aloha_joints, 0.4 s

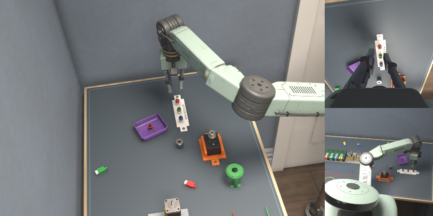R joints -10 110 91 80 71 93 -150, 720 -300 107, 0 1 -100, -98 18 0, 24. Torso joints 586. Base. Camera 894 790 1190, -7 -67 -74, -98 19 -8
[-0.178, 1.913, 1.585, 1.396, 1.235, 1.621, -2.616, 0.20, 0.586, 0.000, 0.000, 0.000]

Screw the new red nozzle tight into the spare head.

[-0.188, 1.865, 1.618, 1.446, 1.272, 1.560, -2.617, 0.20, 0.586, 0.000, 0.000, 0.000]
